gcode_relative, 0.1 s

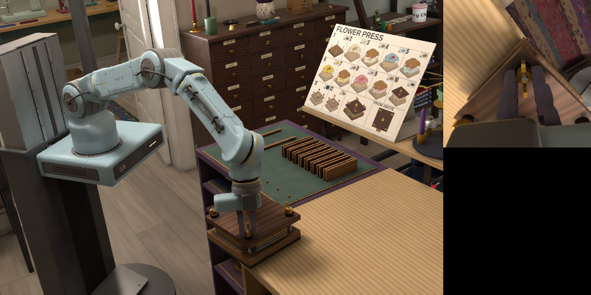R 714 -281 97, 11 -19 -98, -88 -48 0, 16. Base. Camera 1143 -1207 788, -42 80 -42, 90 42 -10

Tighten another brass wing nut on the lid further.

G91 G1 X0.2 Y-0.3 Z0.0 A0.0 B0.0 C-2.4 S0.0
